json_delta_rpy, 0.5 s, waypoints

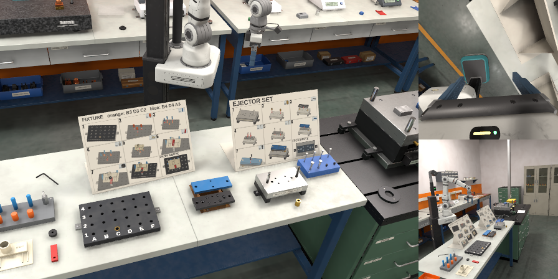R 354 -245 341, 0 0 -100, 1 -100 0, 110. Base. Camera 339 -1874 1150, -7 78 -63, 99 15 8

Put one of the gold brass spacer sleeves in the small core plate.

{"arm": {"position": {"x": -4.5, "y": 3.4, "z": 2.6}, "rotation": {"roll": -0.2, "pitch": -0.2, "yaw": 0.0}}, "base": {"forward": 61.1, "left": -7.7, "turn_left": -20.6}}
